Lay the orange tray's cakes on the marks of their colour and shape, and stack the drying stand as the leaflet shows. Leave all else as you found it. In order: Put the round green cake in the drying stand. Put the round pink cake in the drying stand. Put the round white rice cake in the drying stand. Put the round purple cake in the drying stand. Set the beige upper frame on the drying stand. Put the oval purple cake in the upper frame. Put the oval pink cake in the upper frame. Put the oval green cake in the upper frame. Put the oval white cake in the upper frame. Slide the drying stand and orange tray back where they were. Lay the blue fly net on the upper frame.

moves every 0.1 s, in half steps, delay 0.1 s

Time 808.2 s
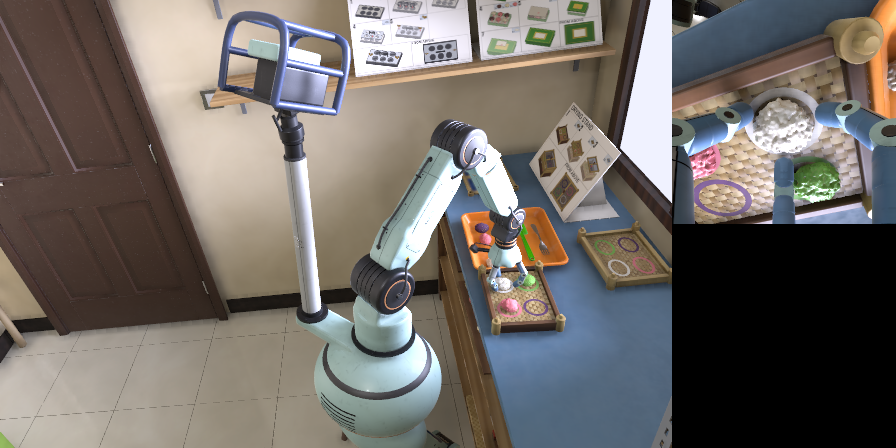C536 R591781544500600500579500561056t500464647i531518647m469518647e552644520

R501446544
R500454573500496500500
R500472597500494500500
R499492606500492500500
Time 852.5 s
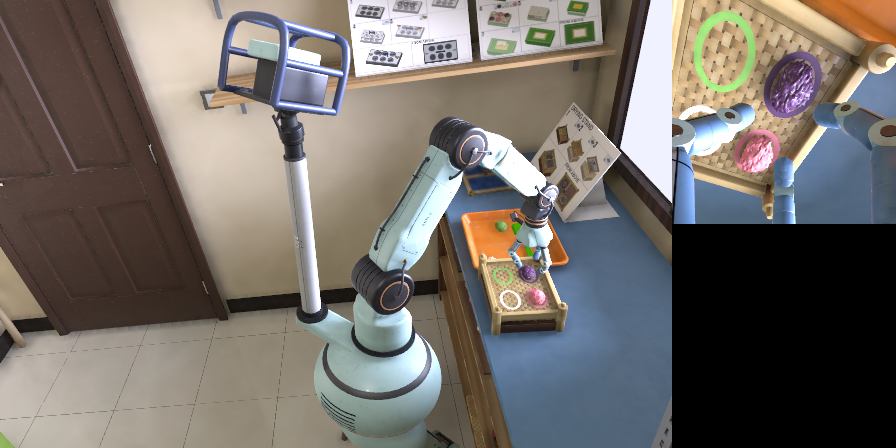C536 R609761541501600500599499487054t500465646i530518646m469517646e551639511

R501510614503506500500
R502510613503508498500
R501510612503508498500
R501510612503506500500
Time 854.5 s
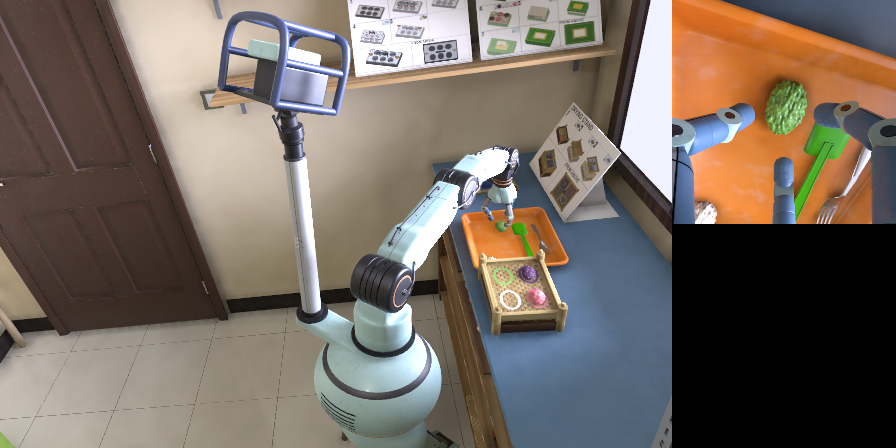C536 R611780623503600503596498472054t500465646i530518646m469517646e557698554

R504532502500502500500
R503528500
R501522502
R500518500
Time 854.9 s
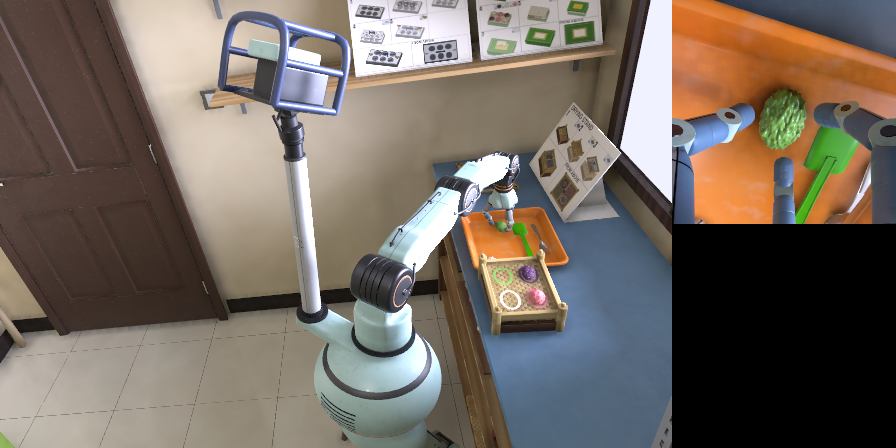C536 R611787623502600503596499471054t500465646i530518646m469517646e557704555

R500508500
hold
hold
Rt500505500i495497500m505498500
Rt500501500i498499500m502499500
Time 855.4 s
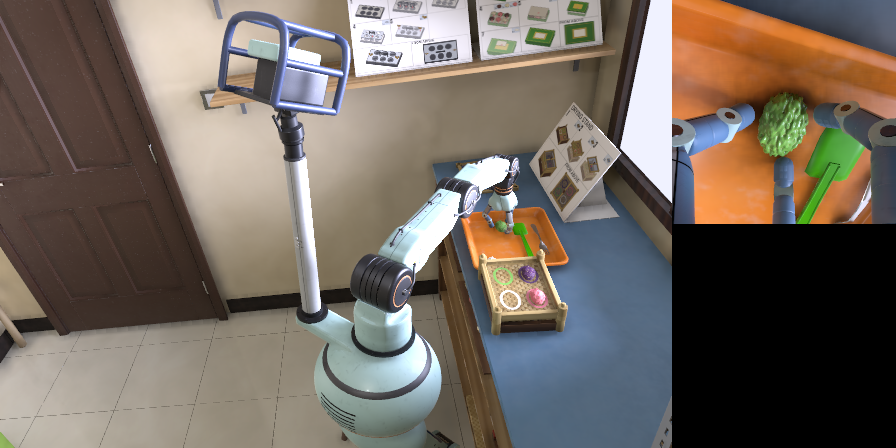C536 R611788623503600503596498471054t500465646i530518646m469517646e557705555

Rt500503499i496498499m504498499
Rt500505500i496498500m504498500
Rt500504500
Rt500503501i497498501m503498501
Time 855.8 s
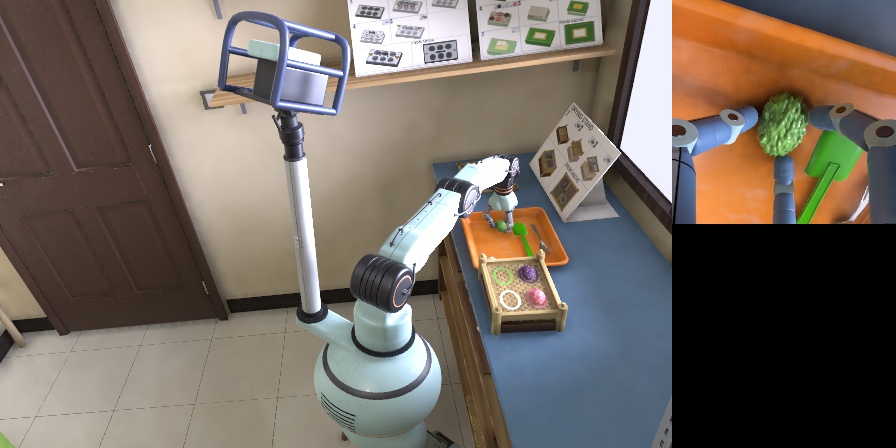C536 R611788623503600503596498471046t500469646i526515646m473516646e557705555

Rt500504500i496498500m504498500
Rt500501500i499499500m501499500
Rt500504499i495497498m505497498
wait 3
R500482500
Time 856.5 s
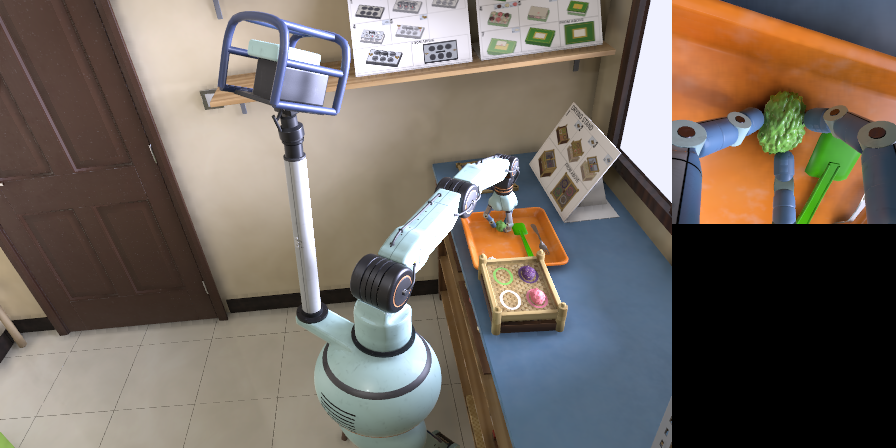C536 R611788623503600503596498471037t500473646i523514646m477513646e557705555

R500460500
R500436500
R499420498
R497406492
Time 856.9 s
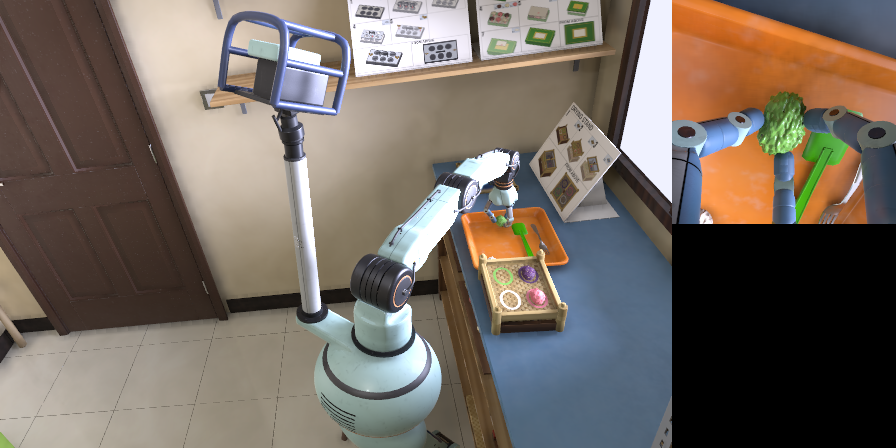C536 R611781623503600503596498471037t500473646i522513646m477513646e557700554

R494404479
R489422448
R480450420
R474474399
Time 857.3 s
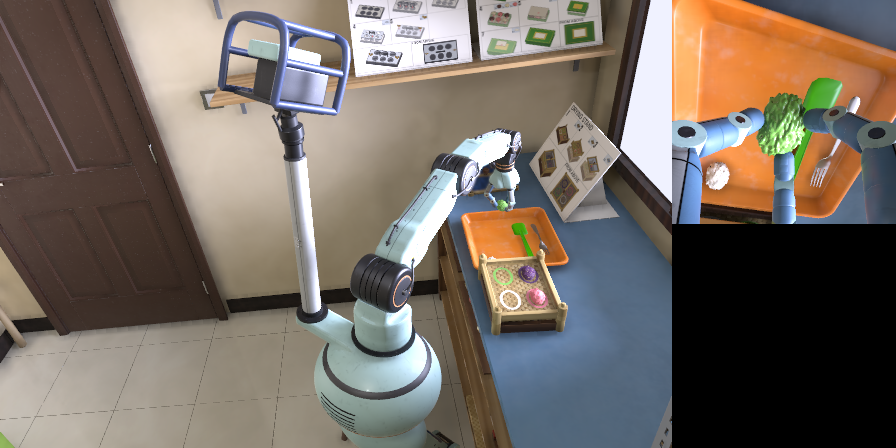C536 R610762618503600503596498471036t500473646i522513646m478513646e555680550

R472492393497502502500
R472500393
R474502395
R474502392497502502500
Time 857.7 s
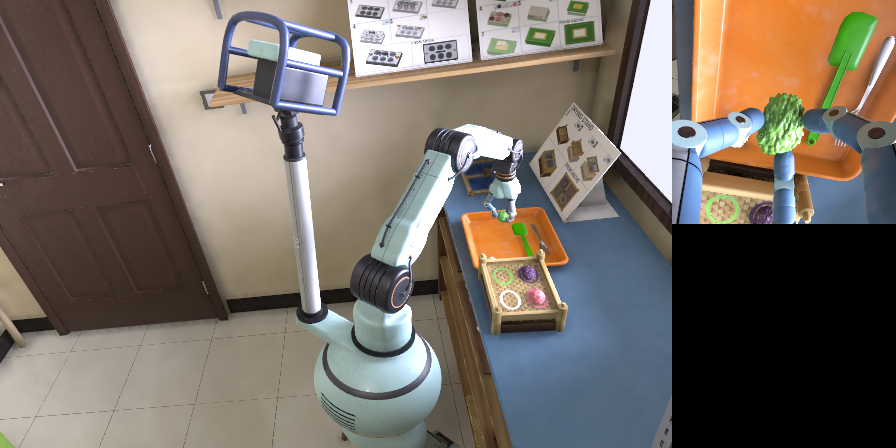C536 R604759596502600503595499470036t500473646i522513646m478513646e550656537

R474502395
R475502394
R474500392497500502500
R472500393
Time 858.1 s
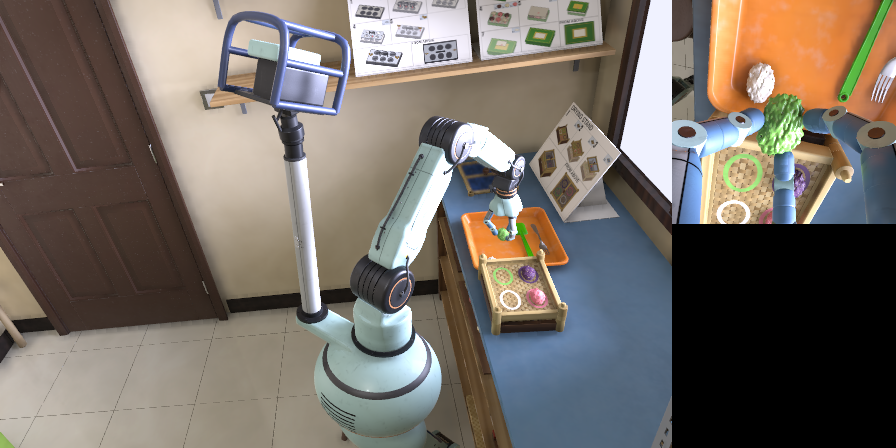C536 R599759573502600502595499469036t500473646i522513646m478513646e546643525

R473502398497502502500
R476512405
R481522422
R490530450
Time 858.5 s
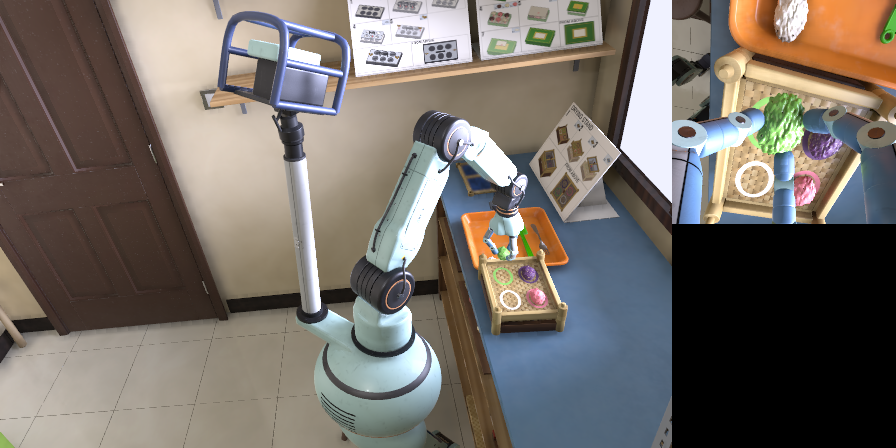C536 R593760551501600502595500469036t500473646i522513646m478513646e542635515

R495532476
R498522491
hold
R500500500498500501500
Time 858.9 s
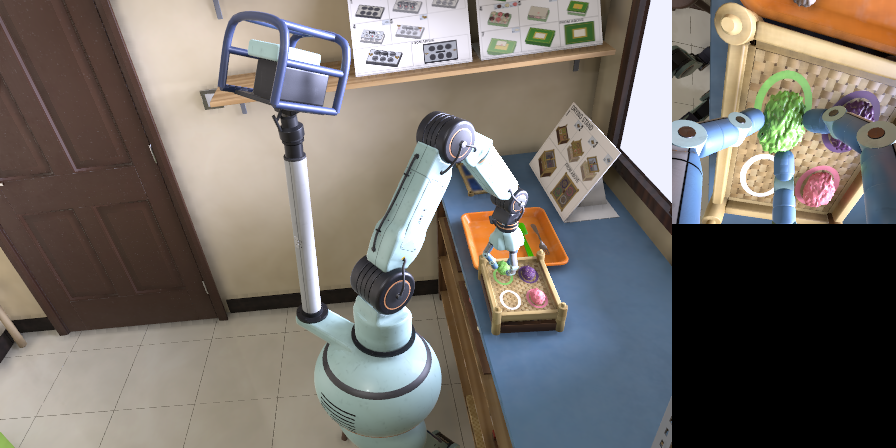C536 R591766543500600501595500469036t500473646i522513646m478513646e544636514

hold
hold
R500512500
R500524500
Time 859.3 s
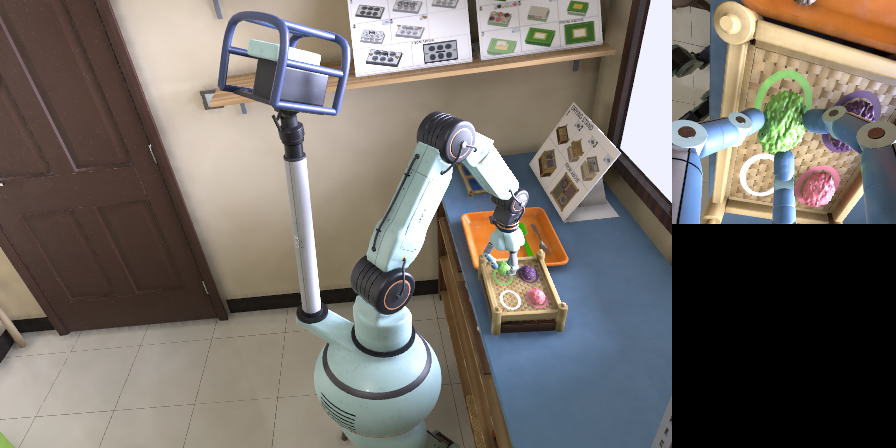C536 R591766543500600500595500469036t500473646i522513646m478513646e544636514

R500528500
R500526500
R500520500
R501514502
